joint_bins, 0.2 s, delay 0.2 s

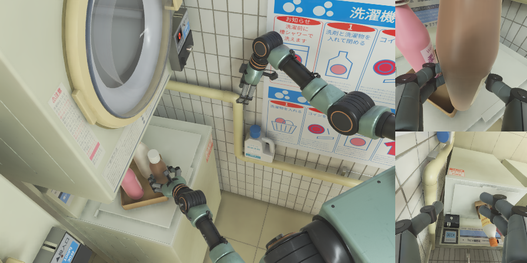R joints 63 -17 40 7 -90 -135, 702 11 1151, 17 30 -94, -87 49 0, 56, tips 0 -37 145, 12 36 146, -12 36 146. L joints 5 14 80 -14 -25 118, 646 393 968, 87 23 -44, 24 -97 -4, 48, tips 0 38 145, 12 -27 147, -12 -28 147. Torso joints 884. Camera -39 409 2141, 55 -16 -82, -43 -90 -12

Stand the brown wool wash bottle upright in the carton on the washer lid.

127 128 130 128 127 128 113 128 128 128 128 128 128 128 128 128 131 129 125 126 128 131 68 128 128 128 128 128 128 128 128 128 128
